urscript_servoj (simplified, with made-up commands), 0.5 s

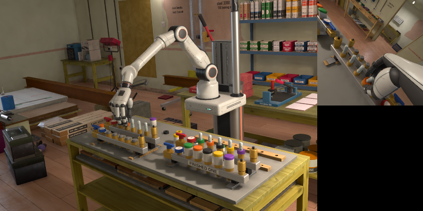R joints 10 32 90 28 35 -67, 760 -37 136, -1 0 -100, 94 35 0, 23, tips 21 43 176, 34 89 178, 9 86 178, -15 61 79, -31 60 72. Torso joints 535. Base. Camera 1916 1473 742, -66 -70 -27, -71 70 -8
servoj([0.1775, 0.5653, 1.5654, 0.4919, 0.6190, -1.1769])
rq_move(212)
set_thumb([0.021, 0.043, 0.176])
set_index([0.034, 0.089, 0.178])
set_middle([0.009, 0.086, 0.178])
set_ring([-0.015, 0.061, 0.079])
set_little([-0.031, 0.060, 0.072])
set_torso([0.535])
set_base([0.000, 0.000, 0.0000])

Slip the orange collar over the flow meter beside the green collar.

servoj([0.1768, 0.5642, 1.5673, 0.4926, 0.6170, -1.1765])
rq_move(203)
set_thumb([0.021, 0.040, 0.176])
set_index([0.034, 0.091, 0.178])
set_middle([0.009, 0.089, 0.178])
set_little([-0.030, 0.059, 0.073])
set_base([0.000, 0.000, -0.0002])
